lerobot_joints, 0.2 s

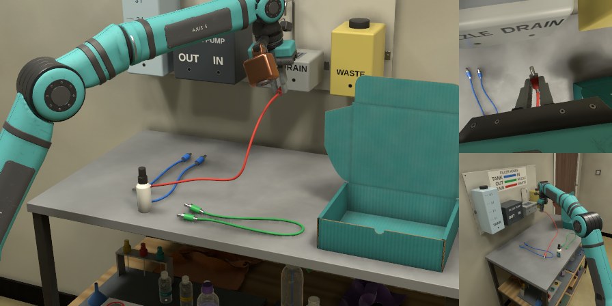R joints 21 27 56 1 84 142, 904 -324 251, 22 -7 -97, 28 -95 13, 14. Base. Camera -628 -1336 809, 74 57 -37, 60 -80 -2
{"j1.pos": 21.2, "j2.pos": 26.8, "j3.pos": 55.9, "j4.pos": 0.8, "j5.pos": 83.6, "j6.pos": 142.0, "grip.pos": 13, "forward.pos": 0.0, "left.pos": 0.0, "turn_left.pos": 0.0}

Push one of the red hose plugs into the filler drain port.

{"j1.pos": 20.6, "j2.pos": 30.5, "j3.pos": 49.4, "j4.pos": 0.5, "j5.pos": 86.3, "j6.pos": 145.6, "grip.pos": 0, "forward.pos": -0.1, "left.pos": -0.2, "turn_left.pos": 0.0}
